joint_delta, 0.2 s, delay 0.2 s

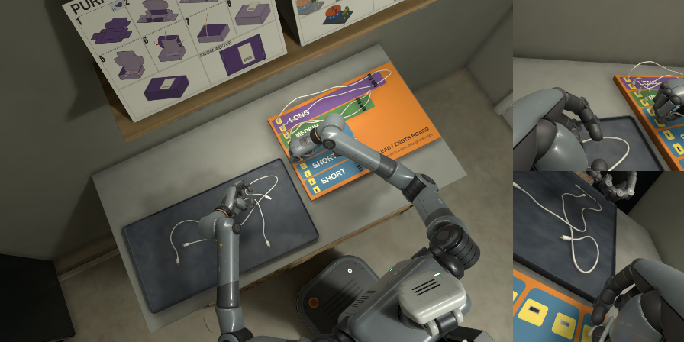R joints 30 32 -19 89 70 -73 -41, 615 -153 36, 2 11 -99, 41 91 11, 0, tips 15 33 107, 24 49 109, 6 45 64, -14 43 55. L joints 37 49 -35 97 90 -55 34, 596 79 116, -35 -68 -64, -93 32 17, 9, tips 17 -28 107, 26 -65 109, 6 -44 75, -13 -40 67. Torso joints 649. Base. Camera 286 218 1508, 25 -14 -96, -63 -77 -5

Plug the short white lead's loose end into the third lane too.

R504501500500503490507500t502500499i501508497m500500506r500499505 L500500500500501499500500t500500500i500500500m500500500r500500500 B500500500
